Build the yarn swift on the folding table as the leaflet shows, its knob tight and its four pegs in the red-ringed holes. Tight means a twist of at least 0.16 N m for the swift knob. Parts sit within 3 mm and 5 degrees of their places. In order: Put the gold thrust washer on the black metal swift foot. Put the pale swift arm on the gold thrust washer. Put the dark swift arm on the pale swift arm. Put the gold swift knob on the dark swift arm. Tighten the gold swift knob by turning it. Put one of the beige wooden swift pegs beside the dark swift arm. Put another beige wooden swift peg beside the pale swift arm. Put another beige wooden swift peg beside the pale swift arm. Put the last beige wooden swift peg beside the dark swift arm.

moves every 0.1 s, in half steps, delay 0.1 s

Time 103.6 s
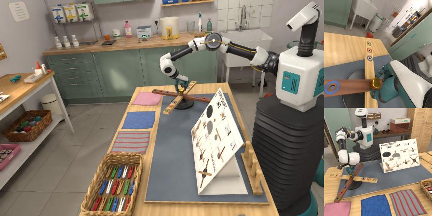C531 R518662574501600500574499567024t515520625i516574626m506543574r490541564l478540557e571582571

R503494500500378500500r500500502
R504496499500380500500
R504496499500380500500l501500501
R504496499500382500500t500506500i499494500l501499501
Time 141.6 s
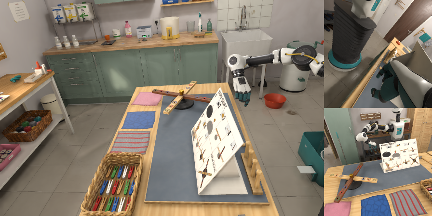C531 R596653503502600499506499400019t515523624i515570625m507544575r490540566l479539560e655593488

E572500
E602500
E619500
E618500
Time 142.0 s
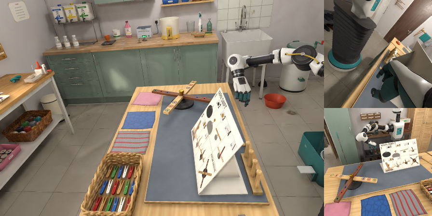C531 R596653502502600499506499400019t515523624i515570625m507544575r490540566l479539560e655593488

E600500
E568500
hold
hold
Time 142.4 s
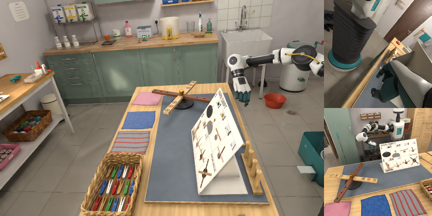C531 R596653502502600499506499400019t515523624i515570625m507544575r490540566l479539560e655593488

hold
hold
hold
hold
R499500468501494509500
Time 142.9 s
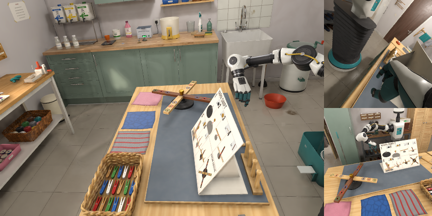C531 R596653502502600499506499400019t515523624i515570625m507544575r490540566l479539560e655593488

R494502438499488517500
R489502410497482525500
R486502398496480528500
R483504390496478531500
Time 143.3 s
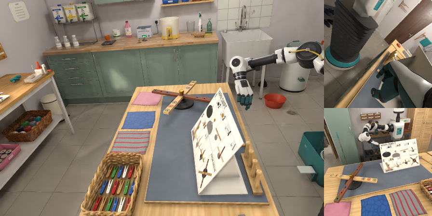C531 R594654490490600497515499401019t515523624i515570625m507544575r490540566l479539560e663589490

R483504390494478532500
R483504390493478530500
R484502392490478530500
R486502391490478530500
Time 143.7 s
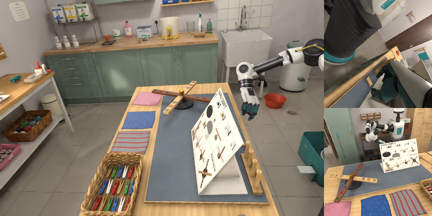C531 R590655471473596492528500404019t515523624i515570625m507544575r490540566l479539560e667588491

R489502391489478531500
R492504397489480528500
R496504406490482525500
R496506422489484521500
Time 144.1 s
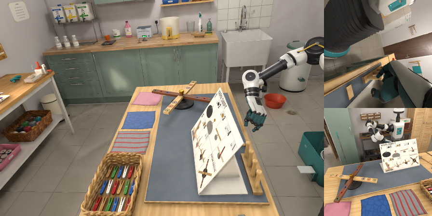C531 R587656450458588481542500409019t515523624i515570625m507544575r490540566l479539560e667586490

R496508441491488515500
R498506466494494509500
hold
hold
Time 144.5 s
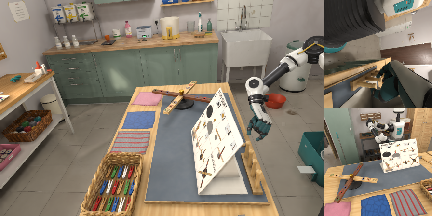C531 R586658437451582472549500413019t515523624i515570625m507544575r490540566l479539560e664585488

hold
R489514490
R476532484501498502500
R472540482
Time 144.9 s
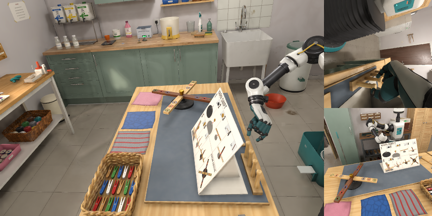C531 R585659437450582471549500413019t515523624i515570625m507544575r490540566l479539560e663584488

R476536484t500505500i499496500
R484526489
R490518492i500496500
R497508495t500504500i500495500
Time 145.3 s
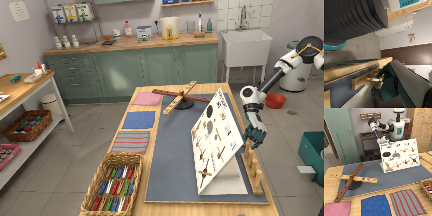C531 R580667434451582471550500414014t515526624i515568625m507544575r490540566l479539560e653582482

hold
R501496497t500503500i500495500
Rt500503500i501495500
Rt500503500i501495500
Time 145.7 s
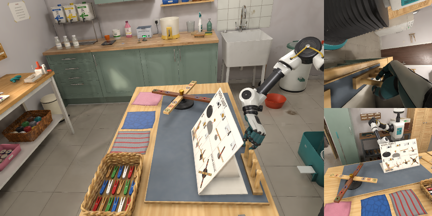C531 R579668434450582471550500413008t515530624i515563625m507544575r490540566l479539560e652582481

Rt500504500i501495500
Rt500502500i500498500
Rt500503499i500496499m499500499r500500499l500500499
Rt501507498i501492497m500500497r500500497l500500498
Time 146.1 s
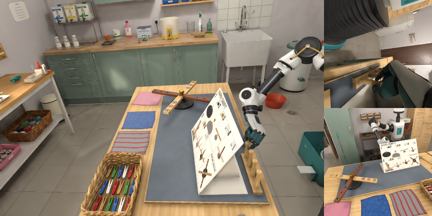C531 R579668434450582471550500413004t515532625i516559626m507544575r490540566l479539560e652582481

Rt501511497i502489496l501500497
Rt501511497m500500497r500500497
R503490498t501512496i502489496m500500497r500500497l501501498
R503478498m500500497r500500497l501500498
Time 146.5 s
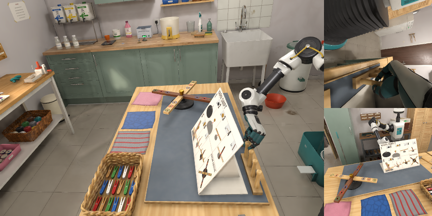C531 R579668434450582471550500413003t515533624i516557625m507544572r490540563l479540557e652582481

R503468498m500500497r500500497l500500498
R502466499
R501458502500502500500m500500497r500501497l500500498
R501446509500506500500
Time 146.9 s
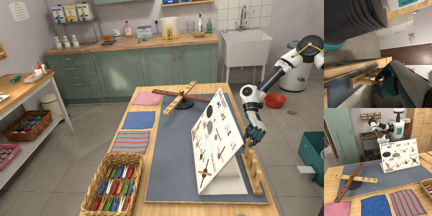C531 R580663434450582471550500413003t515533624i516557625m506544568r490540560l479540555e654581482

R501428521499508503500t501511497m500500497r500501498l500501498
R502412534499512503500
R505402546498514501500m500500497r499501498l500501498
R505400558498516501500
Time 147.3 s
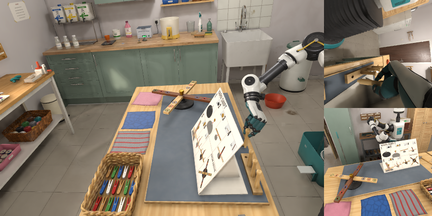C531 R579651438448581474545501411003t515533624i516557625m507544565r490541558l478541553e662579485

R505402565499516503500
R507404571499518503500m500501499r500502499l500501499
R507408576499520503500
R506412581499522503500
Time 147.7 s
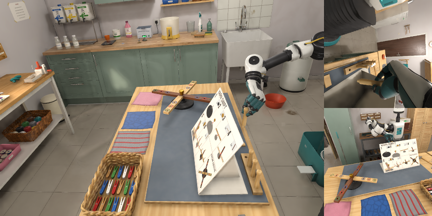C531 R580632451444580479535500406003t515533624i516557625m507545563r490542556l478541551e672581489

R506420586500522504500
R504426589500524504500
R503434595500526504500
R500442599500526504500
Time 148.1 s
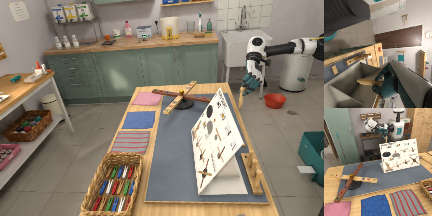C531 R580616469439578488520500402003t515533624i516557625m507545562r490543555l478542551e678583491

R497454601500526504500
R491468600500526504500
R489482587500524504500
R488492571502520503500
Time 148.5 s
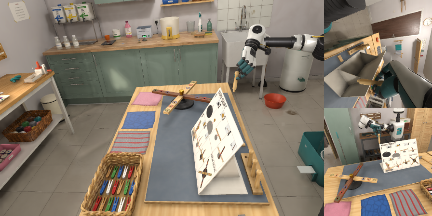C531 R579607490435576498502500400003t515533624i516557625m507545562r490543555l478542551e678584491

R491498546501514502500
R497498521
Rt502512497i501490497
hold
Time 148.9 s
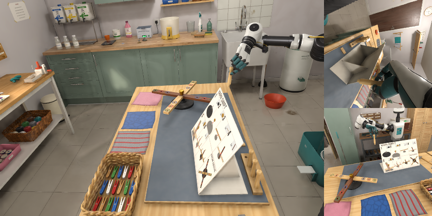C531 R576607501435575505492500400003t515533624i516557625m507545562r490543555l478542551e676584491

hold
hold
B500498501
Rt502510497i502488496 B501493502
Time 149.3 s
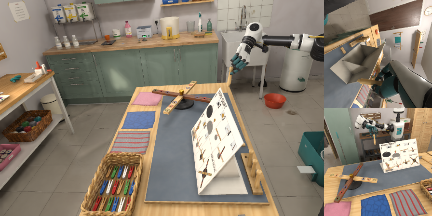C531 R576607501434575505492500400003t515534624i516558626m507545562r490543555l478542551e676584491

B501488504
B501483505
B502478507
B503474508
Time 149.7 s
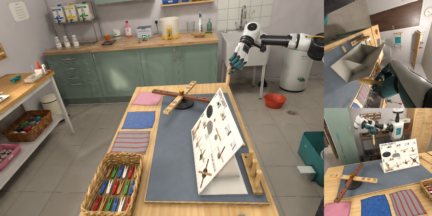C531 R575607504434575504493500400003t516534624i516558626m507545562r490543555l478542551e674584495

B503470509
B503466511
B503462512
B504459513
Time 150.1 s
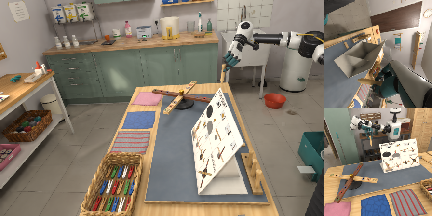C531 R570607514434575503496500400003t516534624i516558626m507545562r490543555l478542551e669584508

B504456514
B504453515
Rt500510497 B505451515
B505449516
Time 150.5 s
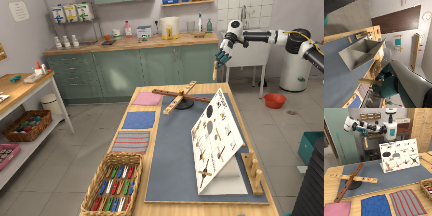C531 R562607527434575500500500400003t516534624i516558626m507545562r490543555l478542551e662584525

B505447516
B505446517
B505446517
B505446517
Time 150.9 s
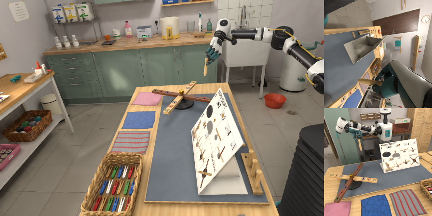C531 R552607543434575496505500400003t515534624i516558626m507545562r490543555l478542551e652584546

B506447516
B506448516
B505450516
B504451516
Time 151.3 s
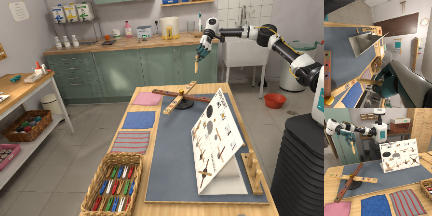C531 R541607559435575493510500401003t515534624i516558626m507545562r490543555l478542551e641584567

B504453515
B504455514
B504459512
B504462512
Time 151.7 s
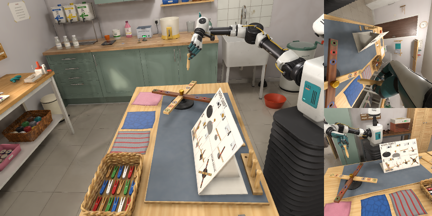C531 R530607574435575490516500401003t515534624i516558626m507545562r490543555l478542551e628584589

B503466511
B503469510
B502475508
B502479506
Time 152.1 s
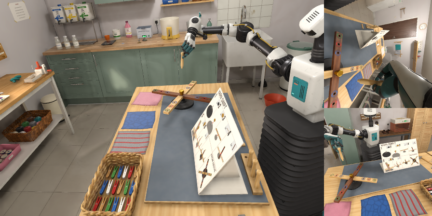C531 R523607582435575488518500402003t515534624i516558626m507545562r490543555l478542551e622584598

B502483505
B501488504
B500493502
hold
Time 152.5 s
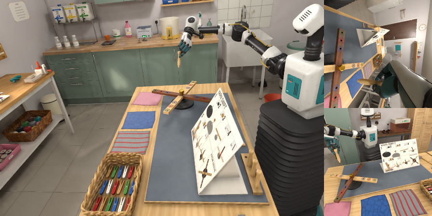C531 R519607587436575487520500402003t515534624i516558626m507545562r490543555l478542551e618584604

hold
hold
hold
hold
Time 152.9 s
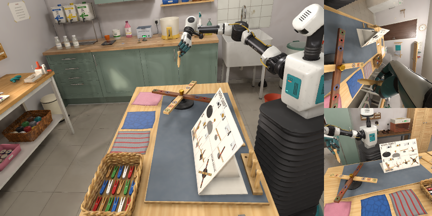C531 R519606587436575487520500402003t515534624i516558626m507545562r490543555l478542551e617584605

R486518502501508502500
R468538505499516504500
R454560505499524504500
R445568505499530504500
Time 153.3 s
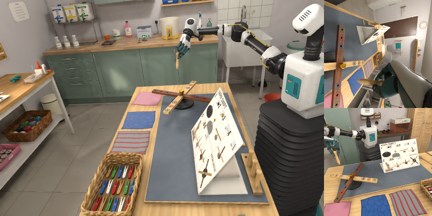C531 R514612588434574491513500401003t515534624i516558626m507545562r490543555l478542551e616586606

R443574504500532506500
R443576504498532509500
R441576505500534508500
R439576505500534508500
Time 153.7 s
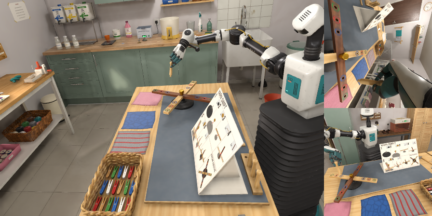C531 R504625589431572503495499400003t515534624i516558626m507545562r490543555l478542551e614589606

R441566505500532508500
R448560507500528506500
R460550505502524506500
R474540503504520505500
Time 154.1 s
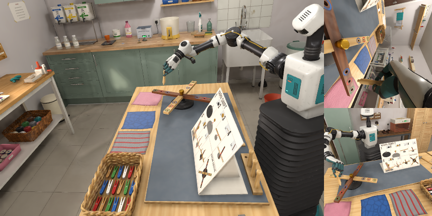C531 R490641592431570519472498404003t515534624i516558626m507545562r490543555l478542551e606591601

R490522501
hold
R504496499
hold
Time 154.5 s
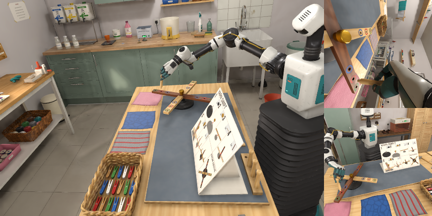C531 R488646592431568525465499406003t515534624i516558626m507545562r490543555l478542551e604591600

hold
R501504496
R501512496
R503520495
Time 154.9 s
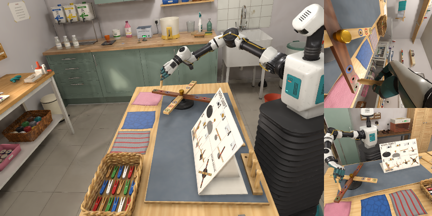C531 R487646592431568525465499406003t515534624i516558626m507545562r490543555l478542551e604591600

R504518499
R504514499
R506510498
R509506495
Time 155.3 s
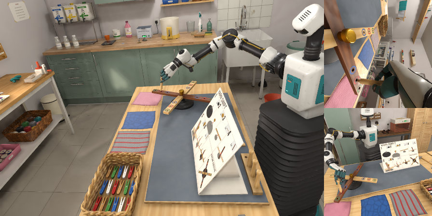C531 R487650592431568525465499406003t515534624i516558626m507545562r490543555l478542551e603592600

R511500495499500498500
R500496500495502489500
R488494508492502479500
R477494509488500474500
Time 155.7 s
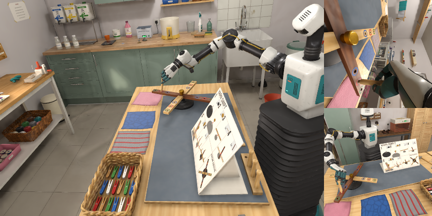C531 R488652592433570524465498406003t515534624i516558626m507545562r490543555l478542551e603592600

R477496507490500474500
R486496502493500483500
R498494499498500492500
hold
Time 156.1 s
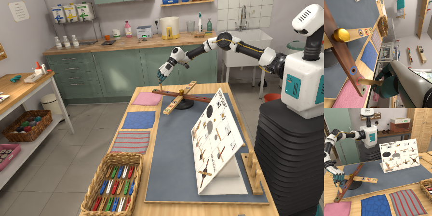C531 R483653593445581519465498406003t515534624i516558626m507545562r490543555l478542551e592594590

hold
hold
hold
R503502497
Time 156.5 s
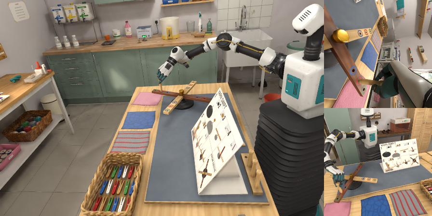C531 R484652593446582519465498406003t515534624i516558626m507545562r490543555l478542551e592594590

R503508497
R504510499
R504508499
hold
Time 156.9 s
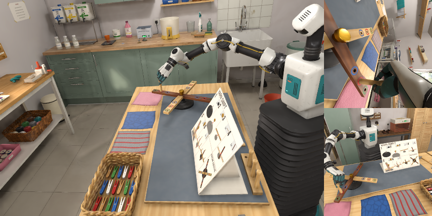C531 R483654593446582519465499406003t515534624i516558626m507545562r490543555l478542551e591594590

hold
hold
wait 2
Rt500505499i501493498
Rt499500500i500499500
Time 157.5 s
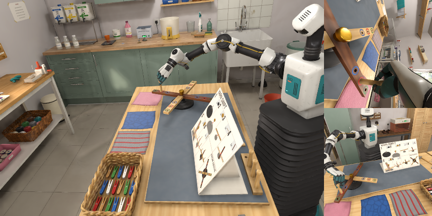C531 R483655593446582519465499406003t515534624i516558626m507545562r490543555l478542551e591595590

Rt500498500i500502500
Rt500496500i499504500
Rt500490499i499512499m500500502r500499502l500499501
Rt500490500m500497504r500496504l501497503
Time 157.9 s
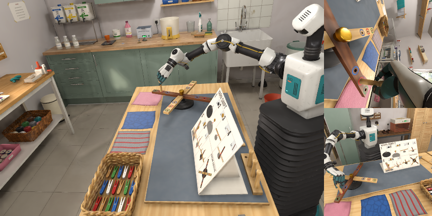C531 R483655593446582519465499406008t515530624i515561626m507545562r490543556l478542551e591595590

Rt500494500i500507500m500498508r500499505l500498504
Rm500500506r500499503l501499506
Rm500500506r500501505
Rm499500504l501500504
